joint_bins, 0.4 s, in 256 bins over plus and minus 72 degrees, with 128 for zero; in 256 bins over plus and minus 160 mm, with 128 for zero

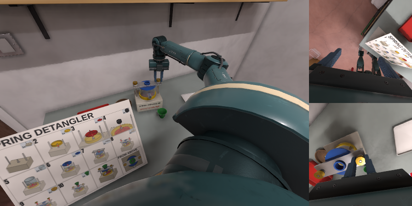R joints 70 69 -61 63 -101 96 38, 465 -579 180, 1 0 -100, -73 -69 -1, 25. L joints 132 42 -113 89 -60 97 -137, 464 230 390, 0 0 -100, 0 -100 0, 110. Torso joints 457. Base. Head -51 41. Camera 82 -66 552, 47 -58 -66, -78 -63 0

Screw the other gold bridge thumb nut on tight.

128 128 128 128 128 128 138 40 128 128 128 128 128 128 128 255 128 128 128 128 128 128
